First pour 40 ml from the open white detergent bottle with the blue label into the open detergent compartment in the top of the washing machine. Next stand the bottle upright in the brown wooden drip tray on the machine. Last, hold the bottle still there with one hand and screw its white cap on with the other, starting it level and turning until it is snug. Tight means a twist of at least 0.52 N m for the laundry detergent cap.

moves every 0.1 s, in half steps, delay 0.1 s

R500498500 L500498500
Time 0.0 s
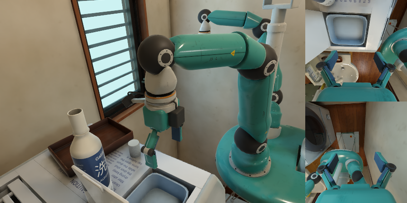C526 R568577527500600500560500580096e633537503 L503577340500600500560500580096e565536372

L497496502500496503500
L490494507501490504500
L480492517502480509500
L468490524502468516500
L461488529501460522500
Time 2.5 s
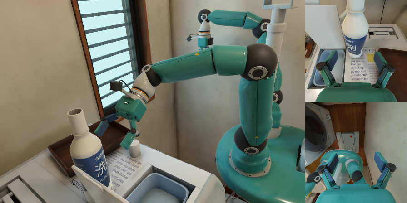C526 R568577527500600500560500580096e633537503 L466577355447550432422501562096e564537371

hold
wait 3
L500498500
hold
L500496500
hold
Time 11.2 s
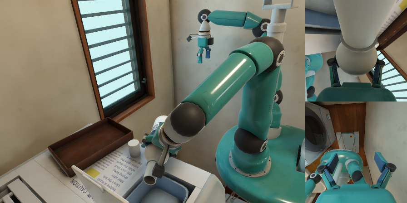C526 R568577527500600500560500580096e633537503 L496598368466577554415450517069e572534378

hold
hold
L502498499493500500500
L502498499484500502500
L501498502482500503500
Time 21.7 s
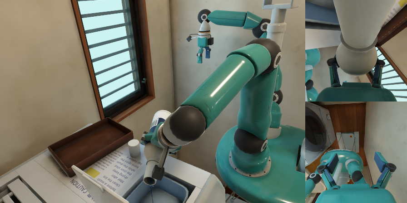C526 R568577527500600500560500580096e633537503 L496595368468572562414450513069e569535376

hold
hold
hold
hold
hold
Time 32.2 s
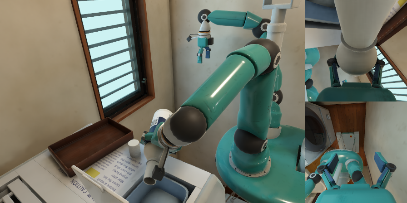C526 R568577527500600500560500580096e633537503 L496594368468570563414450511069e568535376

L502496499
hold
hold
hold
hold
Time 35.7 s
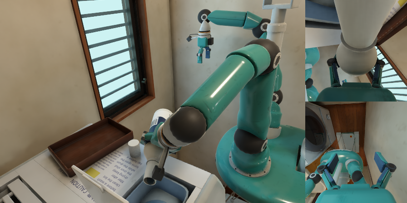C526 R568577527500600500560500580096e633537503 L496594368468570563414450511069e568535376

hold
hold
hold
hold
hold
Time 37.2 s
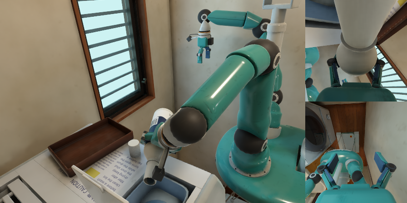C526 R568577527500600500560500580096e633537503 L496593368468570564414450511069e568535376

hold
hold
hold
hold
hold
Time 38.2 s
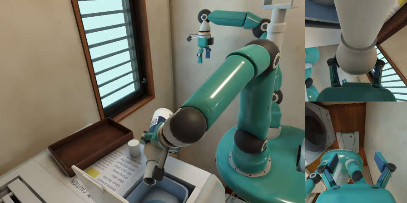C526 R568577527500600500560500580096e633537503 L496593368468570564414450511069e568535376

hold
hold
hold
hold
hold
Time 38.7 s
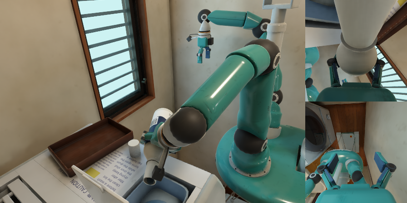C526 R568577527500600500560500580096e633537503 L496593368468570564414450511069e568535376

hold
L501506502493500500500
L501514502484500502500
L502516503482500503500
L501514502485500503500
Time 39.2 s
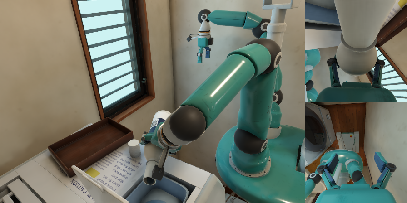C526 R568577527500600500560500580096e633537503 L496595368467573560414450514069e570534377

L502508499491500502500
hold
hold
L502496499500500500500
hold
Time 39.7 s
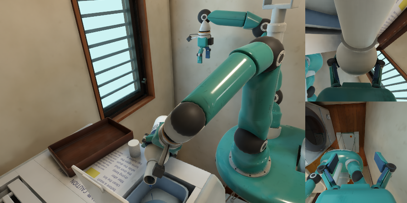C526 R568577527500600500560500580096e633537503 L496598368466577554415450518069e572534378

L500494500
L500490500507500500500
L502484499513500498500
L500482497515500497500
L500480497513500498500
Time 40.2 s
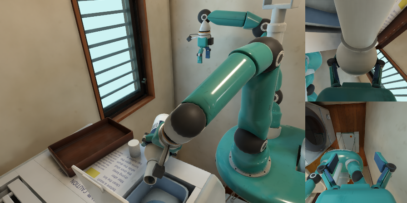C526 R568577527500600500560500580096e633537503 L496596368466575558415450515069e571534377

L500480497513500498500
L500484497513500498500
hold
L500494500
hold
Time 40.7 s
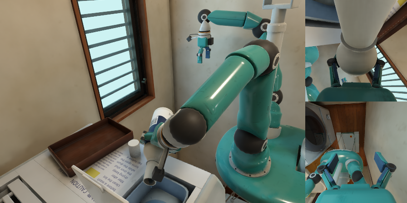C526 R568577527500600500560500580096e633537503 L496593367468569565414450510069e567535375

hold
L502498499
hold
hold
hold
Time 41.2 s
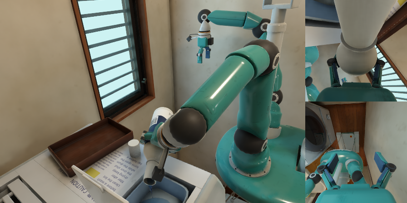C526 R568577527500600500560500580096e633537503 L496593368468569565414450510069e568535375

hold
hold
hold
hold
hold
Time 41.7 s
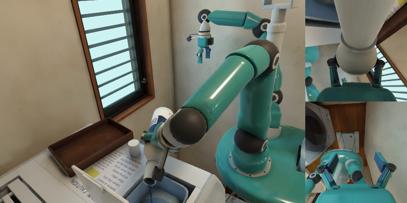C526 R568577527500600500560500580096e633537503 L496593368468569565414450510069e568535375

hold
L500500500496500501500
L500504500490500503500
L501508502482500503500
L503512500478500504500
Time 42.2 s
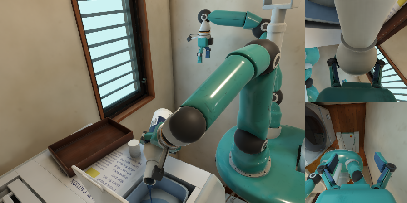C526 R568577527500600500560500580096e633537503 L496594368467572561414450513069e570534377

L504514502475500506500
L501512502475500506500
L501508502481500504500
L502504499488500501500
L502500499
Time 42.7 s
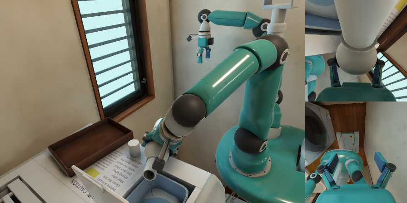C526 R568577527500600500560500580096e633537503 L496598368464582545417450524069e576533380

hold
L500496500500500500500
hold
hold
hold
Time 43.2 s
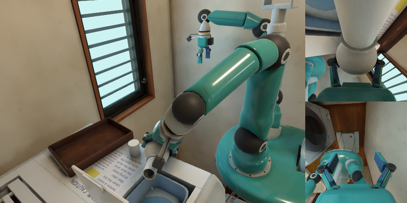C526 R568577527500600500560500580096e633537503 L496598368464582543417451524069e576533380

hold
hold
hold
hold
hold
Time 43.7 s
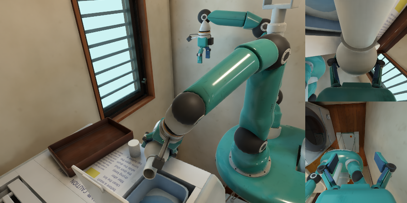C526 R568577527500600500560500580096e633537503 L496598368464582544417450524069e576533380

hold
hold
L502492499494500502500
L502484496482500503500
L501474492471500504500
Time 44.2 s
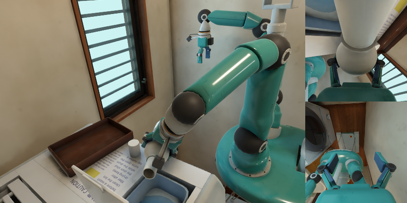C526 R568577527500600500560500580096e633537503 L496598368463584540417451526069e579533380

L497466490463500507500
L486458495461500511500
L474450502464502512500
L455438513468504511500
L439428522472506513500
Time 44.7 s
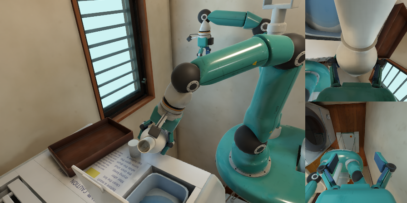C526 R568577527500600500560500580096e633537503 L492587367456589509421456544069e587534374

L433426530473506515500
L432428533473506515500
L433436534472508516500
L432446535470512517500
L428462541469516518500
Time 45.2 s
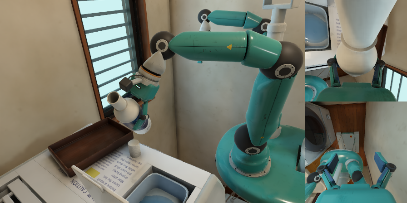C526 R568577527500600500560500580096e633537503 L475570375446583490429461559069e576536368

L429478545467518519500
L433484547465522521500
L440486550465524521500
L458490548466524518500
L476494548465524516500
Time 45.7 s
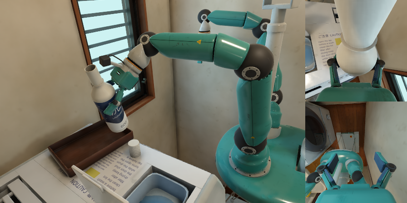C526 R568577527500600500560500580096e633537503 L454563389427564476451475583069e561537373

L487496547465524513500
L490500544466522511500
L495512534473518507500
L497528522484512505500
L500540510492506503500
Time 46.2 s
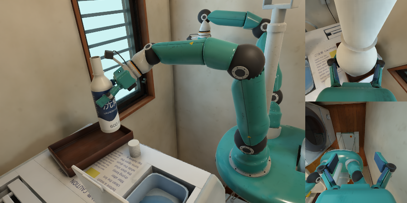C526 R568577527500600500560500580096e633537503 L451565400417549474469497595069e559537375

L501548502
L502544499
L502532499
L502518499
L503510498
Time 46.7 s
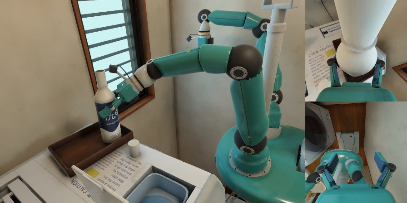C526 R568577527500600500560500580096e633537503 L450577401415547475471500596069e558537375

hold
L502500499499500498500
hold
hold
L502496499500500500500
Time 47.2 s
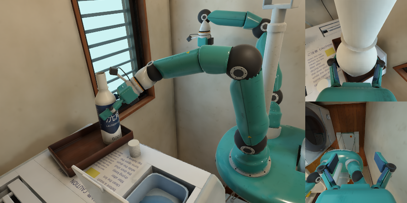C526 R568577527500600500560500580096e633537503 L450578401415547475471500596069e558537375

hold
hold
hold
L500498500500500500527
hold
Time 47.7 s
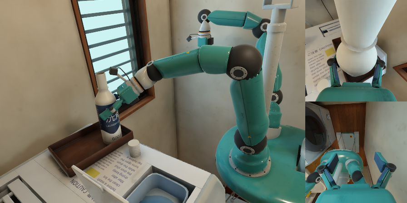C526 R568577527500600500560500580096e633537503 L450578401415547475471500596069e558537375

hold
hold
hold
hold
hold
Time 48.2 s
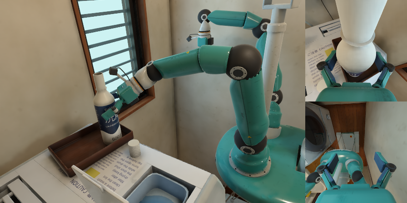C526 R568577527500600500560500580096e633537503 L450578401415547475471500596096e557537375

hold
L517496503
L536494508498500501500
L560490518
L579490519500498500500
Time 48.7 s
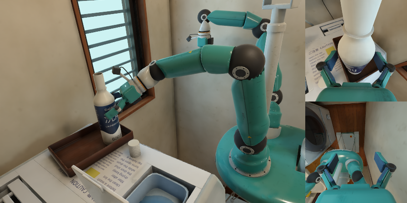C526 R568577527500600500560500580096e633537503 L454578402415547474471500596096e560537374

L581504505500492500500
L573522484500484500500
L560544460500476497500
L551558445500470497500
L546564438499468498500
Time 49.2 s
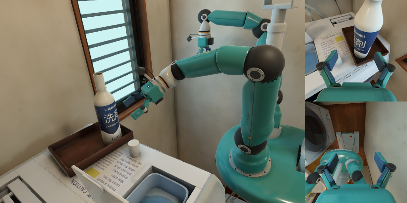C526 R568577527500600500560500580096e633537503 L474582400418546465461500592096e567537368

L543560441499468498500
L532546456500474500500
L521530472500484500500
L511514484499492498500
hold
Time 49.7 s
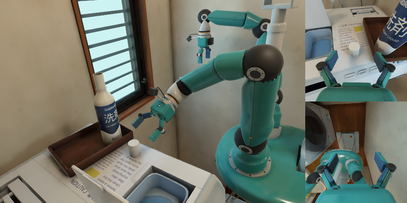C526 R568577527500600500560500580096e633537503 L484596387429546447440500580096e567537369

hold
hold
hold
L494504495502500499468
L486510488
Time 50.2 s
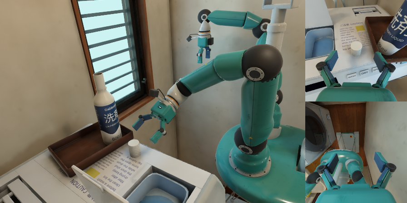C526 R568577527500600500560500580096e633537503 L484597387430546446439501579096e566537369

L476516481
L469522475503500500500
L467524475
L471520477
L481516484
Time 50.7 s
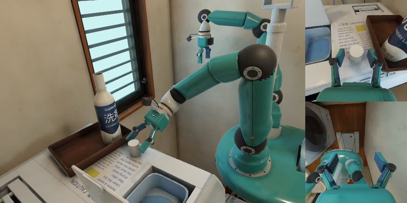C526 R568577527500600500560500580096e633537503 L477602381430548446439500579064e563537371

L490510490
hold
L500500500
hold
L500498500
